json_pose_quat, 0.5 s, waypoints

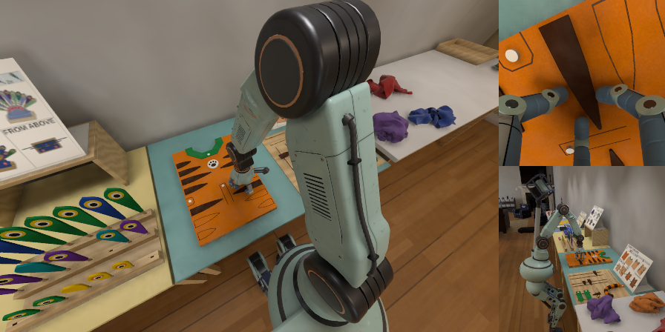R 351 39 43, 1 0 -100, -60 80 0, 36, tips 0 -26 146, 23 13 146, -23 13 146. Base. Head -28 55. Camera 39 176 692, 50 -27 -82, -47 -88 0
{"arm": {"position": [0.351, 0.039, 0.043], "rotation": [0.003, -0.314, 0.949, 0.001], "gripper": 0.036, "thumb": [0.000, -0.026, 0.146], "index": [0.023, 0.013, 0.146], "middle": [-0.023, 0.013, 0.146]}, "base": [0.000, 0.000, 0.000], "head": [-0.492, 0.967]}

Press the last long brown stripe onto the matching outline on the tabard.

{"arm": {"position": [0.332, 0.009, 0.047], "rotation": [0.004, -0.316, 0.949, 0.002], "middle": [-0.022, 0.013, 0.146]}}
